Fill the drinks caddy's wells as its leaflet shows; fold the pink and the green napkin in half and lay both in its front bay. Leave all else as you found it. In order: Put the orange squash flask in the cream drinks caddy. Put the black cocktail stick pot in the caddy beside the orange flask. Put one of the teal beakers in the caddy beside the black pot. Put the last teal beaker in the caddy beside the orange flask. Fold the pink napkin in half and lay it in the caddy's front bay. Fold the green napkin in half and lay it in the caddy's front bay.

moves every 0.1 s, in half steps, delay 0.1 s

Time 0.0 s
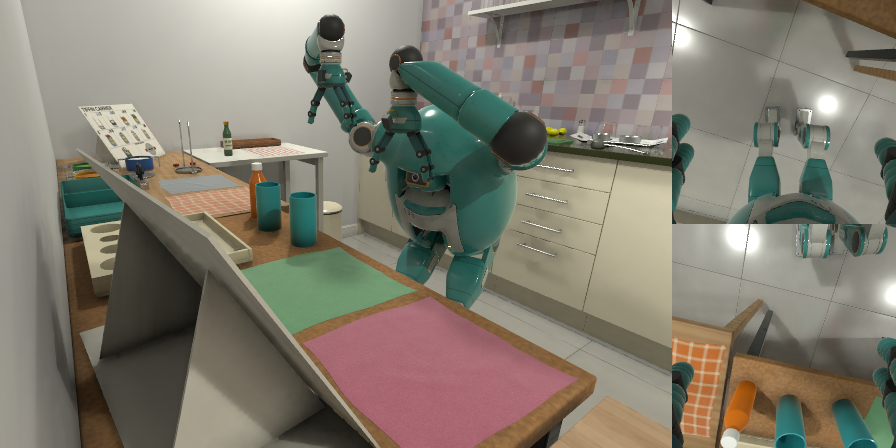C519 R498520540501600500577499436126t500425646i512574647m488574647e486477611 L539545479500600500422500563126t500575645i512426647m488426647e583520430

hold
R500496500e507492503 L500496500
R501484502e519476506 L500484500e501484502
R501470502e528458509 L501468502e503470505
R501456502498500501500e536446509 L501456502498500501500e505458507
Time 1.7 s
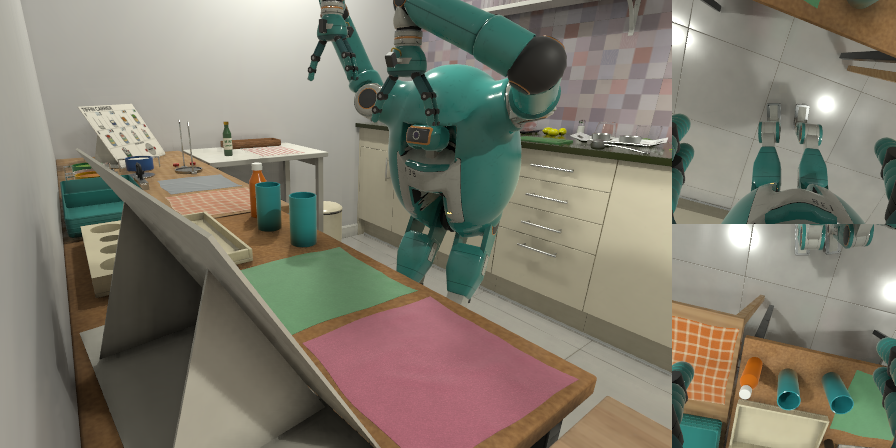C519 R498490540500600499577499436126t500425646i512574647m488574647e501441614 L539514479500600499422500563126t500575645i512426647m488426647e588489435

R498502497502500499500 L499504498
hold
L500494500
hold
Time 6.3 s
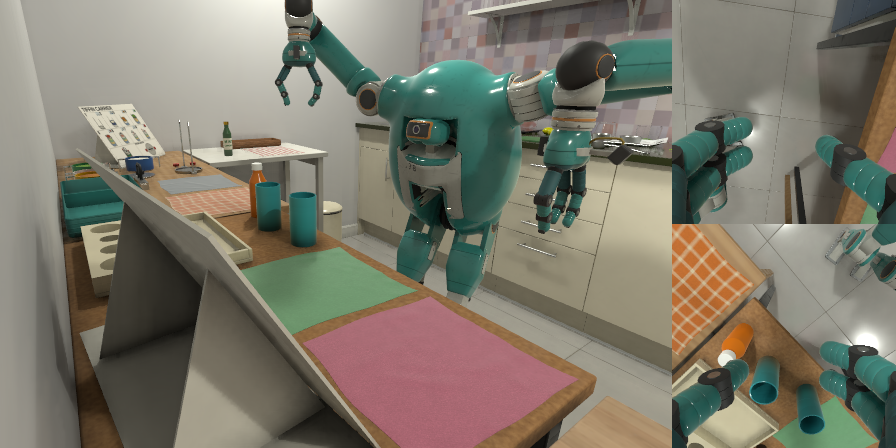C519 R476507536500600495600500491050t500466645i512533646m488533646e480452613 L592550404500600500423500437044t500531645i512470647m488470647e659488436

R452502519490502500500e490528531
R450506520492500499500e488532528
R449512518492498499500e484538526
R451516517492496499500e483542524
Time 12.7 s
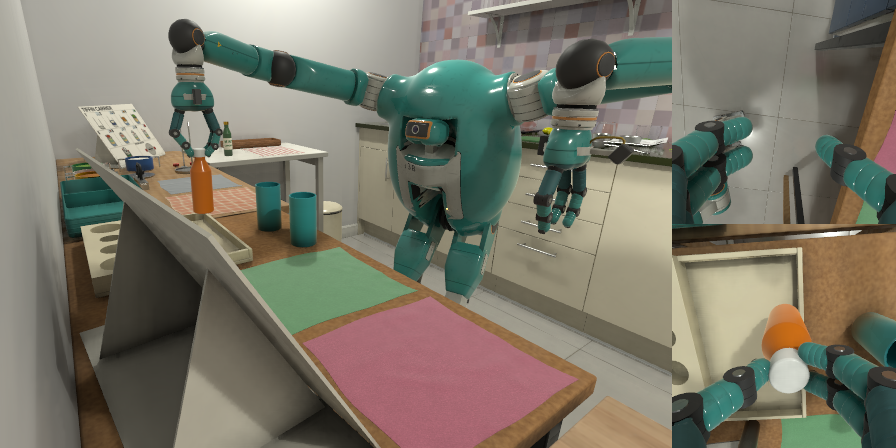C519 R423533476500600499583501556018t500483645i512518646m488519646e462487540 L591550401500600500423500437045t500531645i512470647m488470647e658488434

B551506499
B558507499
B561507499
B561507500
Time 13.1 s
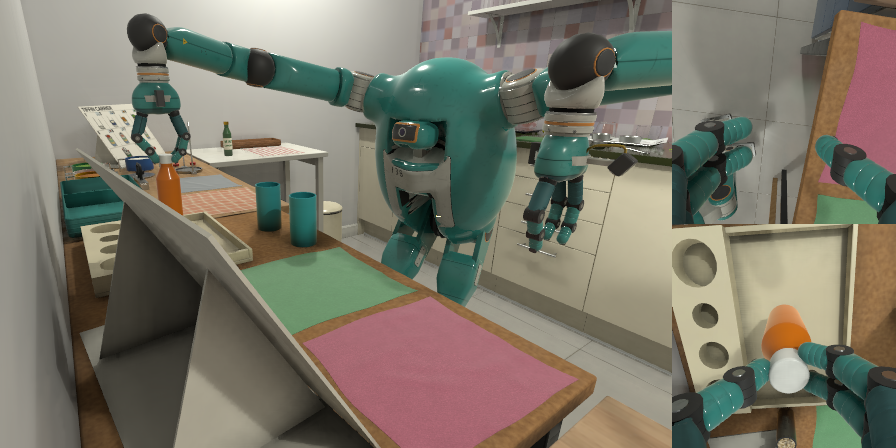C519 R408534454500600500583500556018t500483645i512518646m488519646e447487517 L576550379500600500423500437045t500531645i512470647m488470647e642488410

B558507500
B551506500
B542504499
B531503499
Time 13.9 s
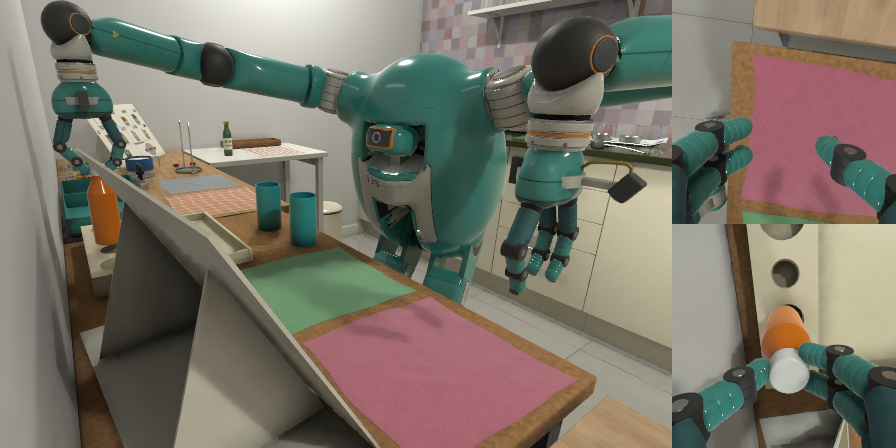C519 R392534430500600500583500556018t500483645i512518646m488519646e432487493 L560551355501600500422501437045t500531645i512470647m488470647e627488387

hold
hold
hold
hold
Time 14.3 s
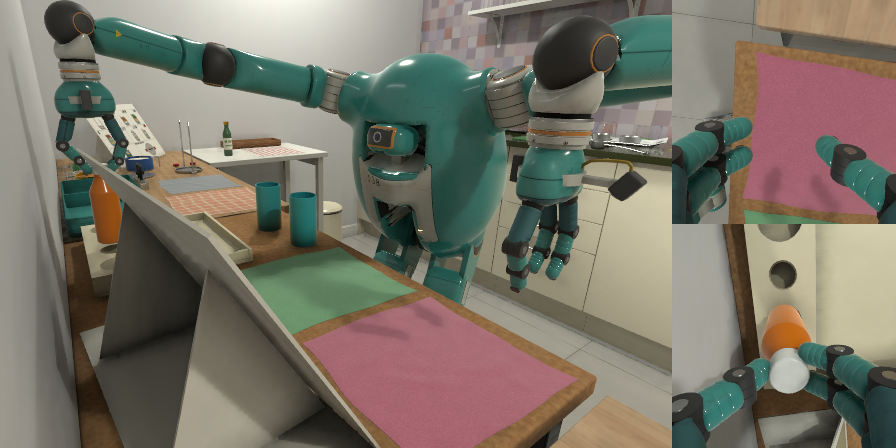C519 R393534431500600500583500556018t500483645i512518646m488519646e432487494 L560551356501600500422501437045t500531645i512470647m488470647e627488387

Rm500487495
hold
hold
R500500500
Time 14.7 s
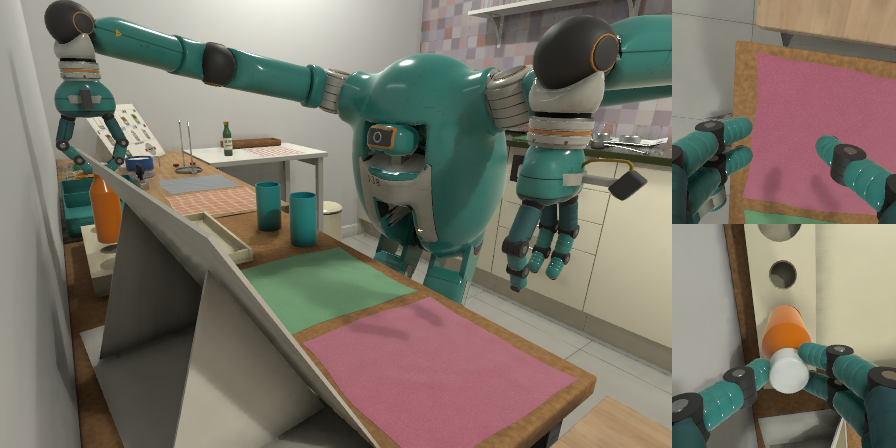C519 R393534431500600500583500556018t500483645i512518646m488519646e432487494 L560550356500600500422500437045t500531645i512470647m488470647e627488387

R500504500
R500508500
R500510497502500499500
R500510497
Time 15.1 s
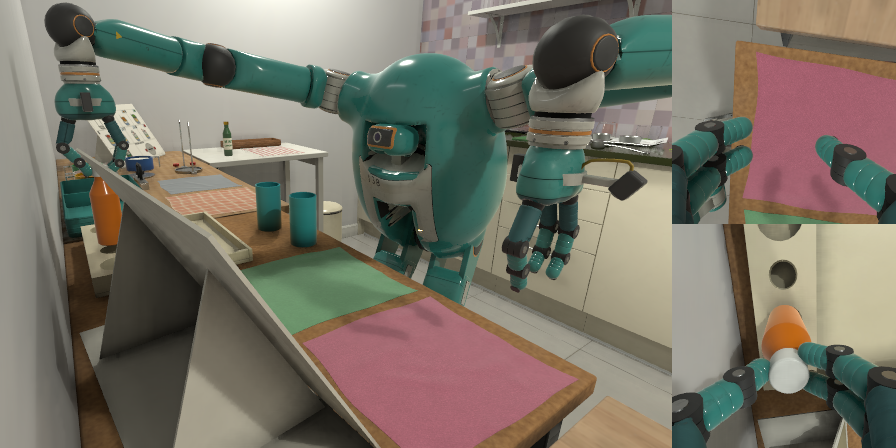C519 R393535431500600500583500556018t500483645i512518646m488519646e432487494 L560550356500600500422500437045t500531645i512470647m488470647e627488387

R500510497
R500510500
R500510500
R498510501
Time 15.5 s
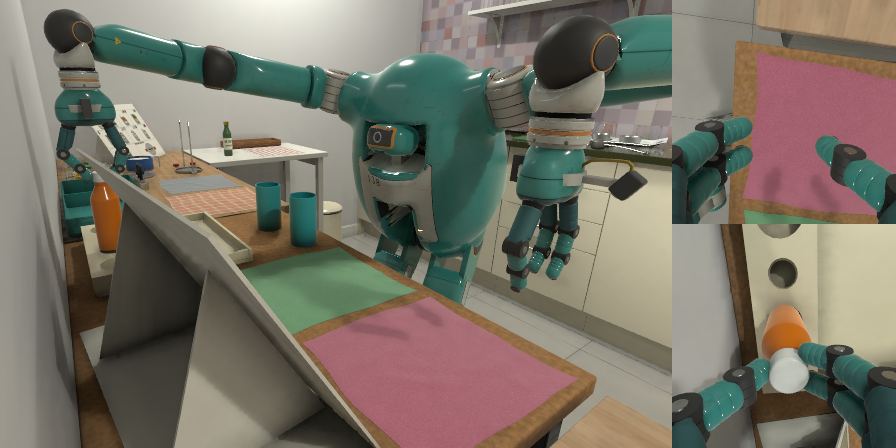C519 R393538430501600501583499556018t500483645i512518646m488519646e432489493 L560550356500600500422500437045t500531645i512470647m488470647e627488387

R500510500
R501510502
R501510502
R500510500
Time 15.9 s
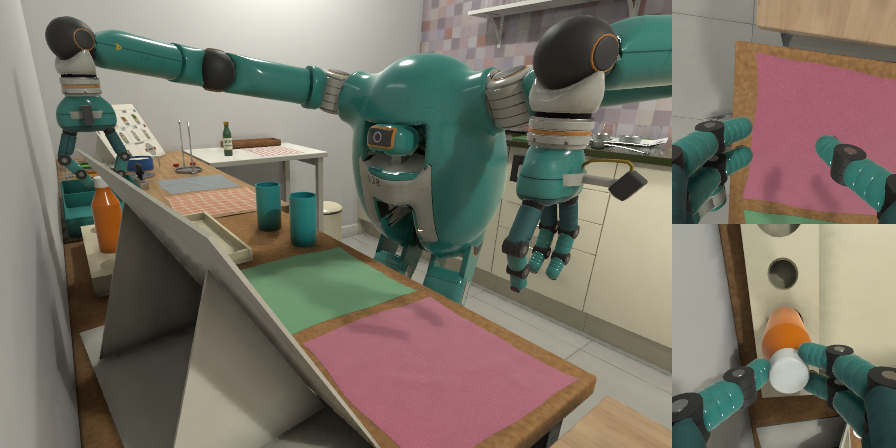C519 R393540431501600501583499555018t500483645i512518646m488519646e432490493 L560550356500600500422500437045t500531645i512470647m488470647e627488387

R500510500
R500510500
R500510500
R500510500
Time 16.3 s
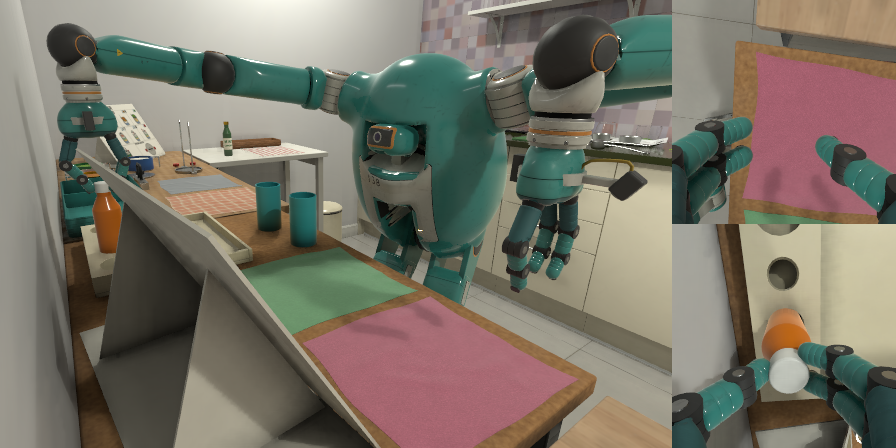C519 R393543431501600501583499556018t500483645i512518646m488519646e431491494 L560550356500600500422500437045t500531645i512470647m488470647e627488387

R500510500
R500510500
R500510500
R500510500
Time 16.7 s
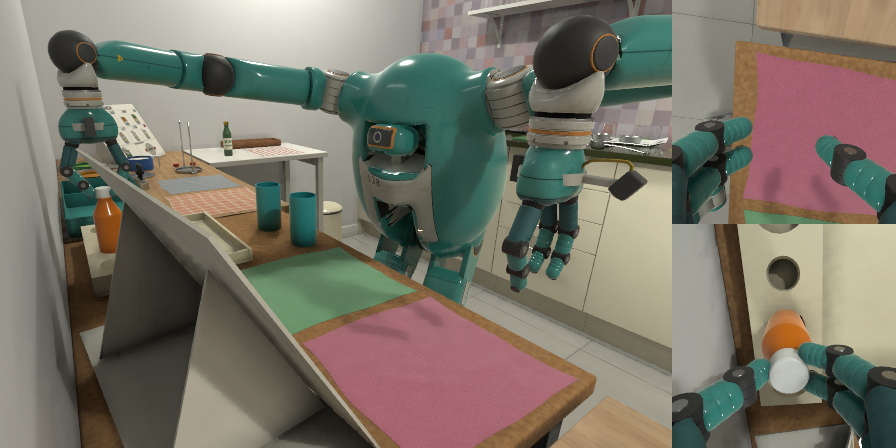C519 R393545430501600501583499556018t500483645i512518646m488519646e431492494 L560550356500600500422500437045t500531645i512470647m488470647e627488387

R500510500
R500498500
R500498500
hold
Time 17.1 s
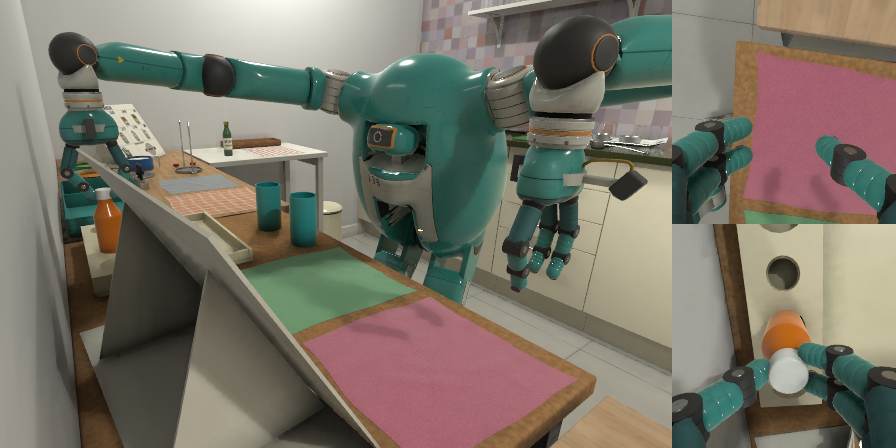C519 R393546430501600501583499556018t500483645i512518646m488519646e431493494 L561551356500600500423501437045t500531645i512470647m488470647e627488387

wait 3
Rt500513495i500490497m500488496
R501500502500502500500t500506498i500495499m500495499
Rt500499500i500501500m500501500
R500496500500498500500t500498500i500502500m500502500
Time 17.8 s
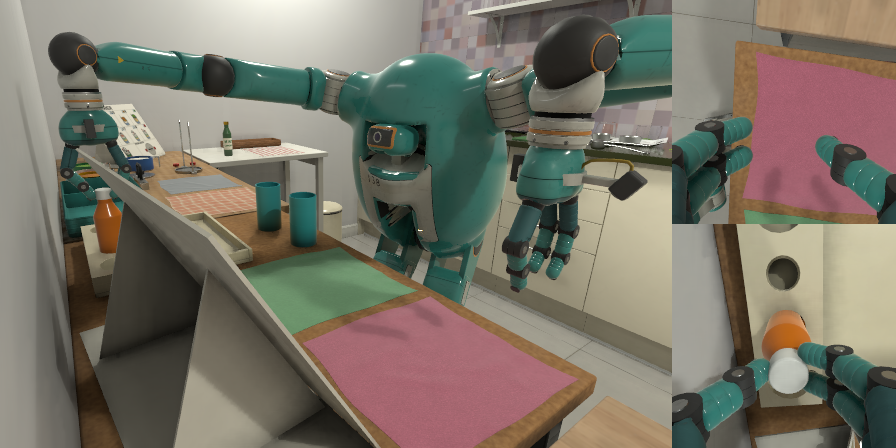C519 R393546431501600501583499555018t500483645i512518646m488519646e431493494 L560550356500600500422500437045t500531645i512470647m488470647e627488387

R500478500t500497500i500503500m500503500
R508460497t500497500i500504500m500504500
R537470484t500490500i500509500m500509500
R572496470t500482500i500517500m500517500
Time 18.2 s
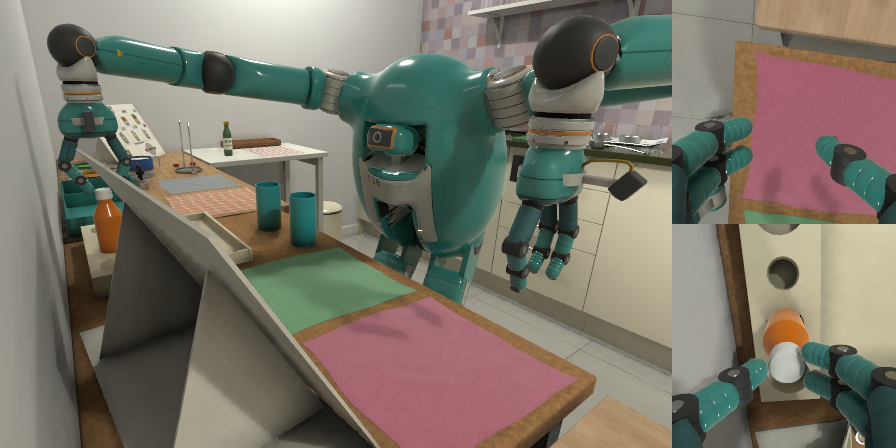C519 R394540430501600501583499556026t500479645i512521646m488523646e431490495 L560550356500600500422500437045t500531645i512470647m488470647e627488387

R589520463t500483500i500516500
R593530462t500488500m500510500
R595534461
R595534461
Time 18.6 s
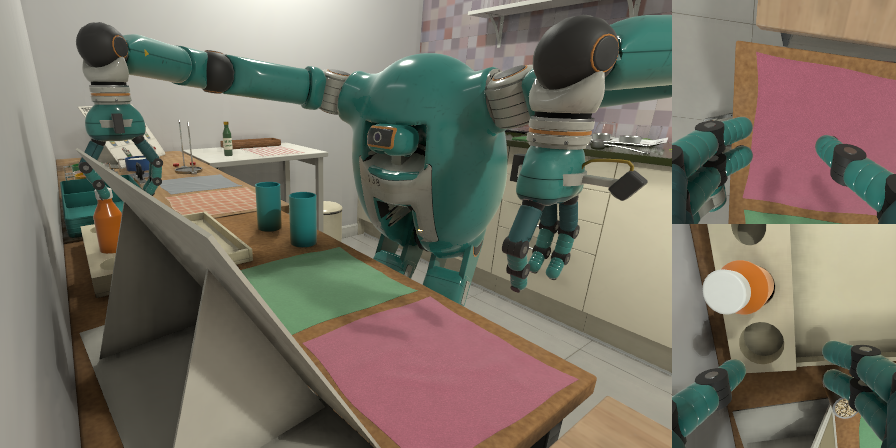C519 R413545422500600501583499556059t500461646i512537646m488538647e431492494 L560550356500600500422501437045t500531645i512470647m488470647e627488387

R595536461
R590534462
R575528467497502500500
R554520477
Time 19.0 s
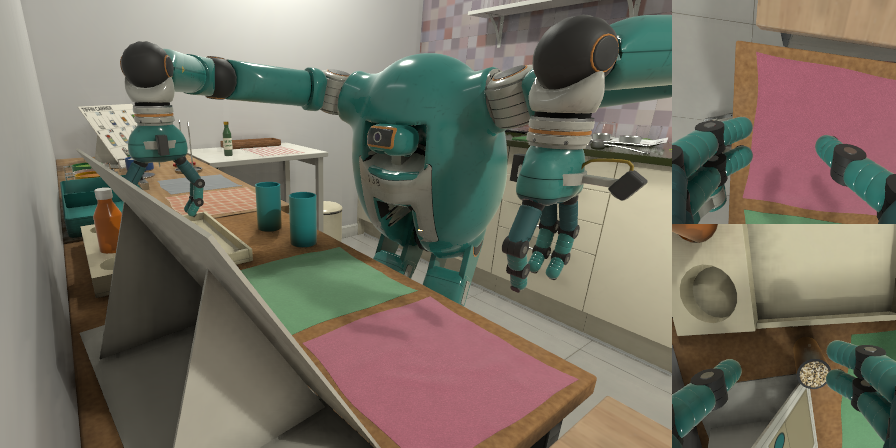C519 R433552414500600501583499556061t500460646i512538646m488538647e434495489 L561550356500600500423501437045t500531645i512470647m488470647e627488387

R529512489500500500500
hold
R500500500
hold
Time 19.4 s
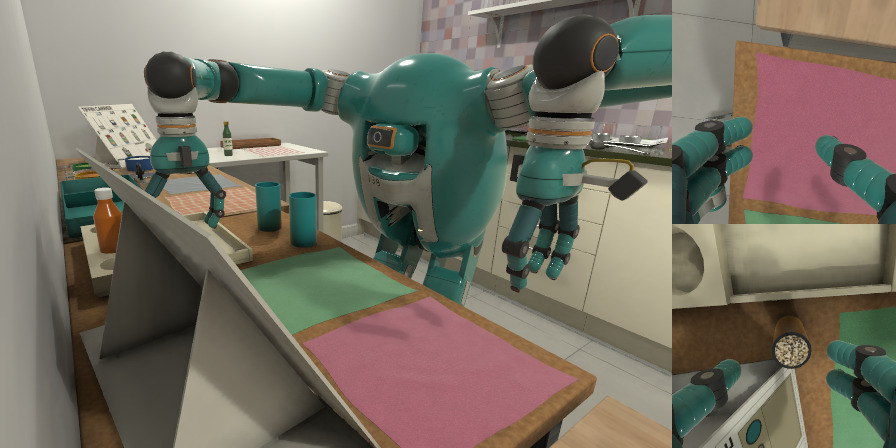C519 R439555412500600500583500555061t500460646i512538646m488538647e435496487 L560550356500600500422500437045t500531645i512470647m488470647e627488387

R500502500t500504500i500496500m500496500
R507516500t500505500i500495500m500495500
R512536499t500505500m500495500
R510552500t500505500i500495500m500495500
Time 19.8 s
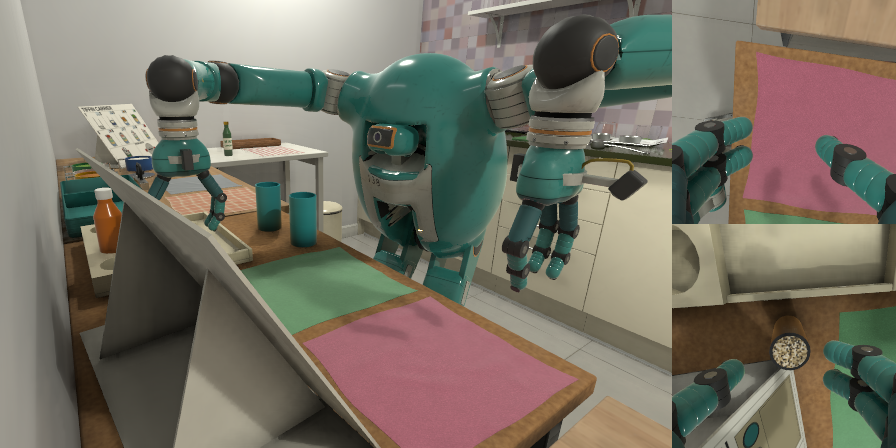C519 R440558412500600500583500555053t500464646i512535646m488535647e435498487 L561550356500600500422500437045t500531645i512470647m488470647e627488387

R506560501t500505500i500495500m500495500
R503556500t500505500i500495500m500495500
R502546499t500505500i500495500m500495500
R502524499t500505500i500495500m500495500
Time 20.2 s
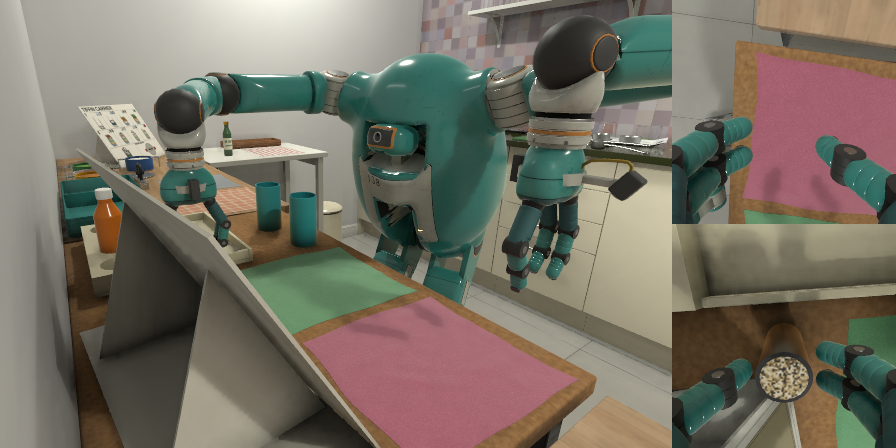C519 R441569412500600500583500555044t500469646i512530646m488530647e435503487 L560550356500600500422500437045t500531645i512470647m488470647e627488387

R500508500t500506500i500495500m500495500
Rt500506500i500495500m500495500
Rt500506500i500495500m500495500
Rt500501500i500495500m500495500
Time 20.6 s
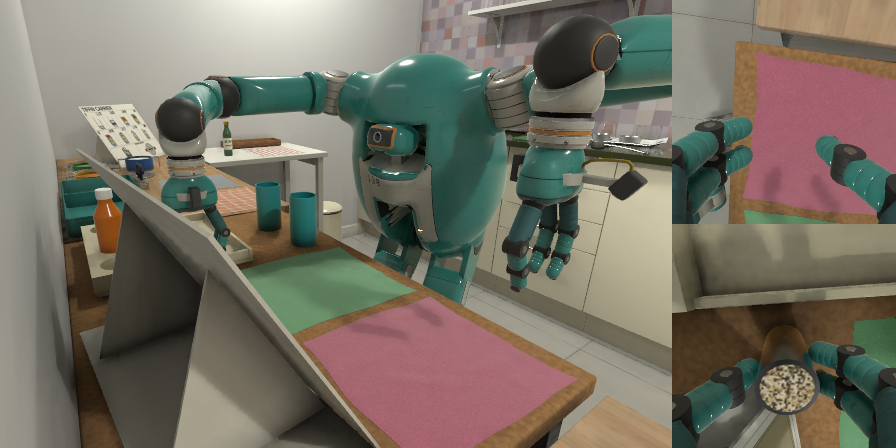C519 R441571412500600500583500555033t500475646i512525647m488524647e435504487 L560550356500600500422500437045t500531645i512470647m488470647e627488387

Rt500504499i500498500m500498500
Rt500510496i500494498m500494498
Rt500517494i500491497m500490497
Rt500518493i500488496m500488496
